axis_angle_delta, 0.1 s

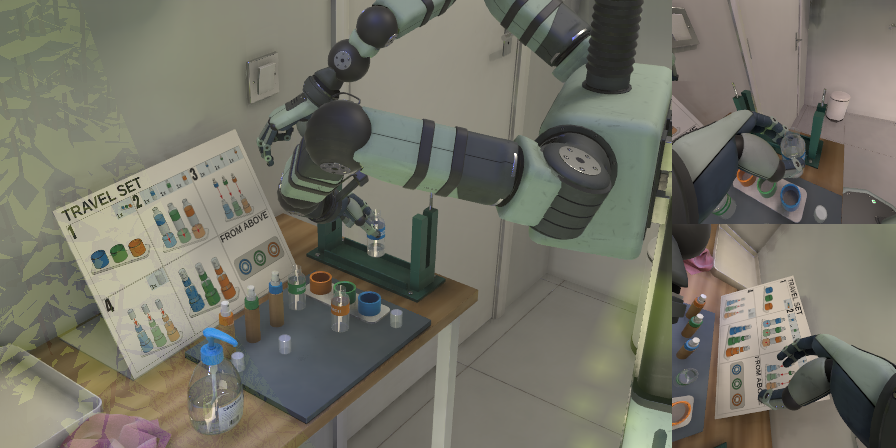R 569 -6 279, 9 -3 -100, 87 49 6, 45, tips 13 10 105, 20 68 105, 5 68 105, -9 34 55. L 406 4 182, -62 -32 -72, -49 87 3, 25, tips 13 -20 104, 20 -58 105, 6 -58 105, -8 -36 47. Base. Camera -63 1332 953, 33 -81 -48, -93 -37 0

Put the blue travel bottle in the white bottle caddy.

right position: 0.0 0.0 0.0; rotation: -1.00 0.08 -0.02 0.1; gripper: 4.5; thumb: 0.0 0.0 0.0; index: 0.0 -0.1 0.0; middle: 0.0 0.0 0.0; ring: 0.0 0.0 0.0
left position: 0.1 0.3 -1.8; rotation: -0.95 0.01 0.32 0.1; gripper: 1.0; thumb: 0.0 -1.0 -0.2; index: -0.1 0.6 -0.2; middle: 0.0 0.4 -0.1; ring: 0.0 0.0 0.0
base: 0.0 0.0 0.0
